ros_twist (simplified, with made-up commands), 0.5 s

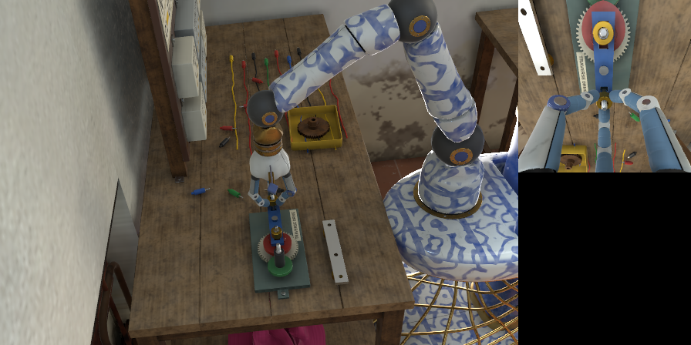R 483 -13 96, 1 0 -100, 80 -60 1, 19, tips 0 -17 146, 14 8 146, -17 9 146. Base. Camera 605 931 1037, -8 -74 -67, -98 18 -8

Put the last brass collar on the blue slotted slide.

twist: {linear: {x: 0.000, y: 0.000, z: -0.020}, angular: {x: 0.00, y: 0.00, z: 0.00}}
gripper: {position: 0.024}
thumb: {thumb_x: 0.000, thumb_y: -0.020, thumb_z: 0.006}
index: {index_x: 0.021, index_y: 0.015, index_z: 0.010}
middle: {middle_x: -0.023, middle_y: 0.015, middle_z: 0.008}
cmd_vel: {linear: {x: 0.000, y: 0.000}, angular: {z: 0.000}}
